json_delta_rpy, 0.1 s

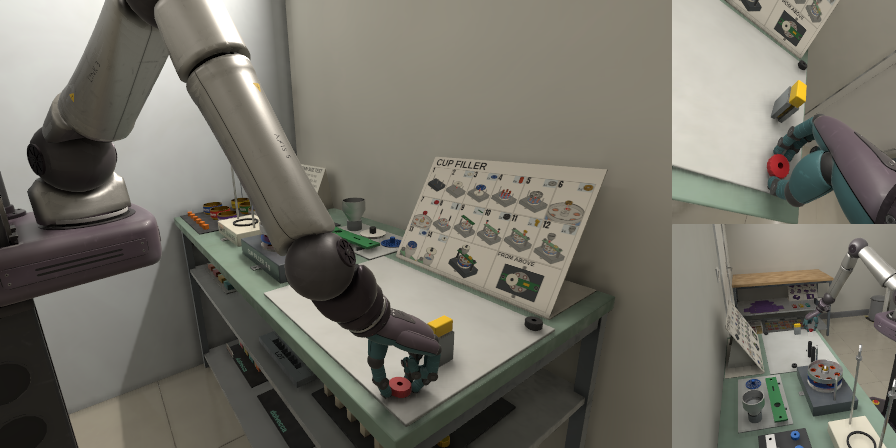R 312 -470 22, 0 0 -100, 94 -34 0, 27, tips 15 23 125, 25 65 127, 6 65 126, -10 40 66, -21 39 59. Base. Camera -37 -737 382, 64 71 -28, 73 -68 -5

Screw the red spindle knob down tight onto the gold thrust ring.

{"arm": {"grip": 0.11, "thumb": {"thumb_x": 0.4, "thumb_y": 5.5, "thumb_z": -0.8}, "index": {"index_x": -0.2, "index_y": 0.5, "index_z": -1.4}, "middle": {"middle_x": 0.1, "middle_y": -3.1, "middle_z": -0.9}, "ring": {"ring_x": 0.0, "ring_y": -0.1, "ring_z": -1.2}}}
